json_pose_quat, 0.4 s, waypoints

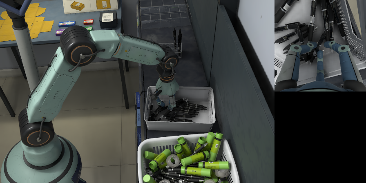R 481 184 28, 1 -1 -100, -36 93 -1, 23, tips 0 -19 146, 17 10 147, -17 9 147. Base. Camera 436 -744 1012, -6 72 -69, 100 1 -8
{"arm": {"position": [0.481, 0.184, 0.028], "rotation": [0.003, -0.186, 0.983, -0.005], "gripper": 0.023, "thumb": [0.000, -0.019, 0.146], "index": [0.017, 0.010, 0.147], "middle": [-0.017, 0.009, 0.147]}, "base": [0.000, 0.000, 0.000]}

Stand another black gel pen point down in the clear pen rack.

{"arm": {"position": [0.486, 0.186, 0.026], "rotation": [0.003, -0.185, 0.983, -0.003], "index": [0.016, 0.010, 0.147], "middle": [-0.017, 0.010, 0.147]}}
